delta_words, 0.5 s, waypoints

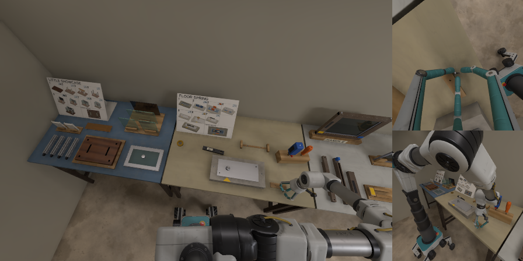R 553 1138 214, 0 100 0, -93 0 -36, 19, tips 0 -16 200, 14 8 200, -14 8 199. Base. Camera 1159, -1 87 50, 100 1 0

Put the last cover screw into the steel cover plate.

R down 10 away 1 open 1t500500500i499500500m500500500 B500500500
